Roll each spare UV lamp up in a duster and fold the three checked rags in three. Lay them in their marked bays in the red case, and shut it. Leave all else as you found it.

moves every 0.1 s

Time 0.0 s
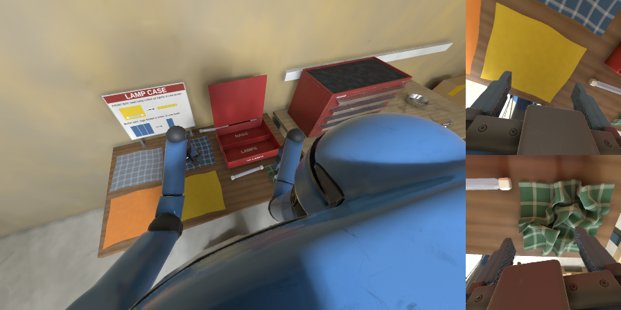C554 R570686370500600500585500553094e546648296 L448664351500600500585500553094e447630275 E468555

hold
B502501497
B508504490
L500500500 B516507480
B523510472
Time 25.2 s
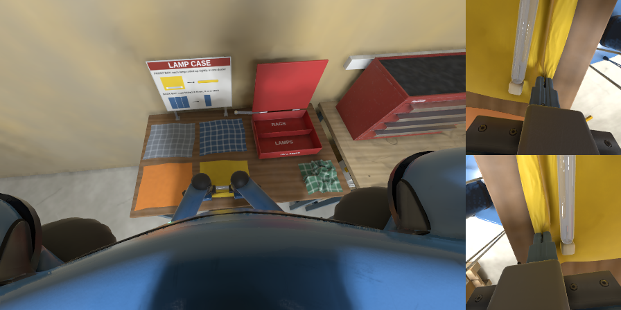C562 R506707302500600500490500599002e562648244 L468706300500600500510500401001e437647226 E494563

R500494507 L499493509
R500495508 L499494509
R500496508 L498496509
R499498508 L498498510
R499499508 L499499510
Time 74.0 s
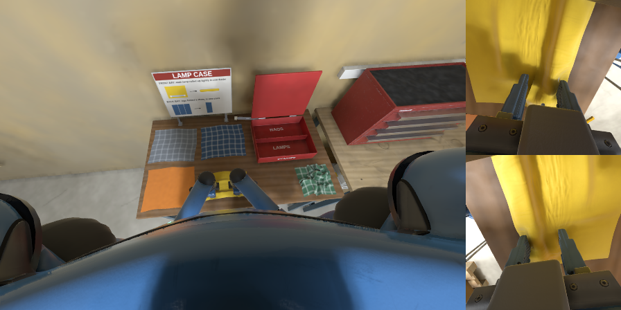C562 R505723311500600500489500599046e555649251 L471723307500600500510500401045e441648235 E494563

R501493496502500500500 L500493496502500501500
R501495494504500500500 L501495494504500501500
R501498494507500501500 L501498493506500501500
R501499494508500501500 L501499493508500501500
R500499494507500501500 L501499494508500500500
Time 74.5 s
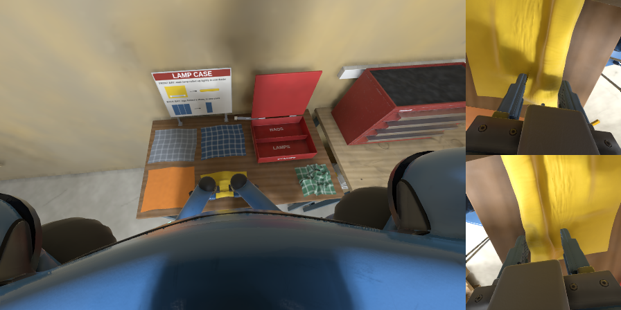C562 R506721309499600510490490599052e561648246 L471721305498600509510510401051e437647229 E494563

R500499494506500501500 L500500494507500500500
R501500495505500501500 L500500496505500500500
R500500498503500500500 L500500498503500500500
hold
hold
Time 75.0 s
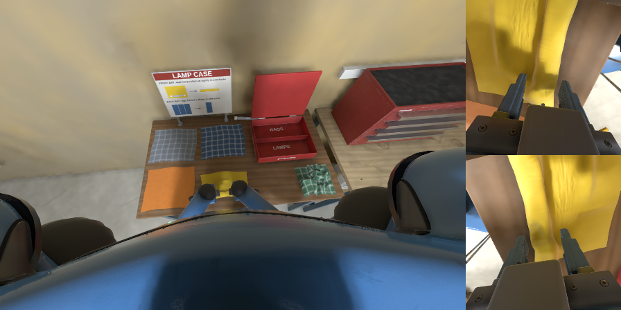C562 R506721307499598517490482598052e564647243 L471721303498598518510518402051e434646224 E494563

hold
R500501500501500500500 L500501500
R500503500 L500503500501500501500
R500505500502500501500 L500505500502500501500
R500505501502500501500 L500505500502500500500
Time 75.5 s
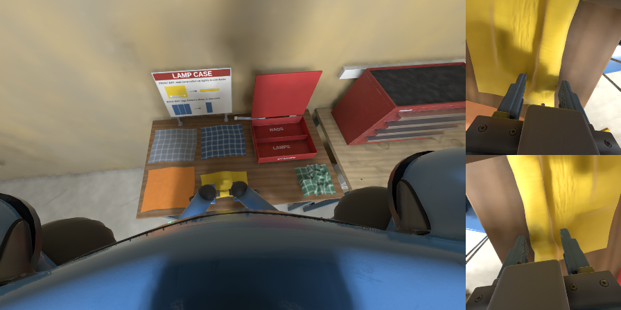C562 R506722307498598519490481598052e565647243 L471722303498598519510519402051e434646224 E494563

R500505501502500500500 L500505500502500500500
R500505501503500500500 L500505501503500500500
R500505501503500500497 L500505501503500500497
R500503501503500500500 L500503501503500500500
R499501501503500501491 L500501501503500501491
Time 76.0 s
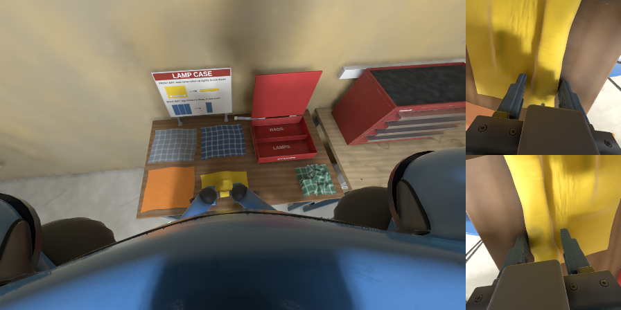C562 R506725307498597524490476596052e566647243 L471725303498597524510524403051e433646223 E494563

R500500500503500501500 L500501501503500501500
R500500500503500500486 L500501500503500500487
R500500500503500500500 L500500500503500500500
R500500500503500500492 L500500500503500500493
R500500500503500500500 L500500500503500500500
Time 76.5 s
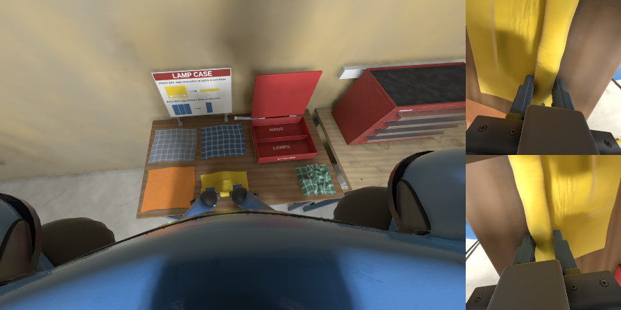C562 R506725307497595530490470595030e568647242 L471725303497596529510530405031e431645223 E494563

L500500500502500500497
R500500500502500501500 L500499500502500500500
hold
R500500499501500500500
hold
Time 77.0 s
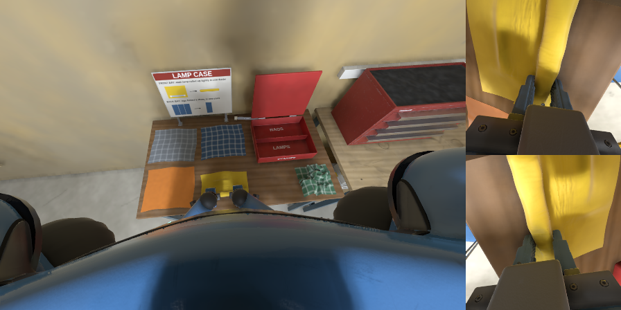C562 R506725307497594533490467594030e569647242 L471725303497595532510532406028e430645222 E494563

L500500500
L500500500500500500503
R501500500500500500496 L500500500500500500496
hold
hold
L500500500500500500496
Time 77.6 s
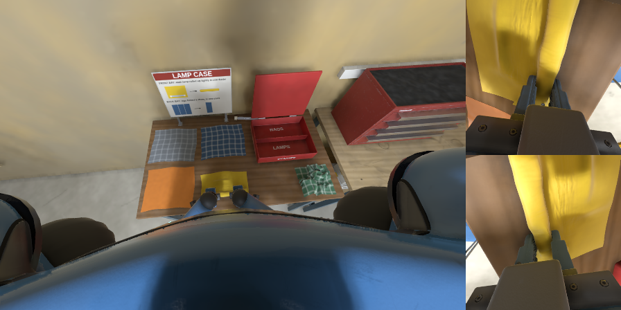C562 R506725307497594533490467594026e569646242 L471725304497595532510532406023e430645222 E494563

R500499500500500500496
L500500500500500500496
R500500500500500500496
hold
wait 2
R499499501494500499500 L500499500495500500500
